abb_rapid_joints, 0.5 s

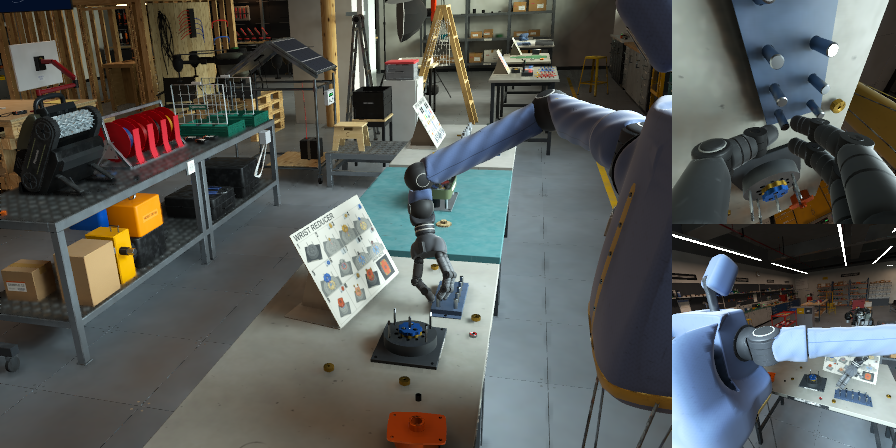R joints 100 73 -123 101 -68 30 -52, 554 -500 58, -26 46 -85, -93 12 35, 12, tips 0 -19 177, 15 17 178, -15 16 178. Torso joints 779. Base. Camera 282 1134 871, 31 -89 -33, -95 -31 -5
MoveAbsJ [99.8,73.2,-123.4,101.1,-67.6,30.1,-51.7], vmax, fine, tool0;
g_MoveTo 12.5;
Set_thumb [0.0,-18.5,176.8];
Set_index [15.2,16.7,177.7];
Set_middle [-15.2,16.2,177.6];
Set_torso [778.9];
Set_base [0.0,0.0,0.0];

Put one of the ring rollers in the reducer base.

MoveAbsJ [99.0,73.0,-123.5,100.9,-66.9,29.7,-51.8], vmax, fine, tool0;
g_MoveTo 12.6;
Set_thumb [0.0,-19.0,176.1];
Set_index [15.2,17.1,177.8];
Set_middle [-15.2,16.3,177.5];
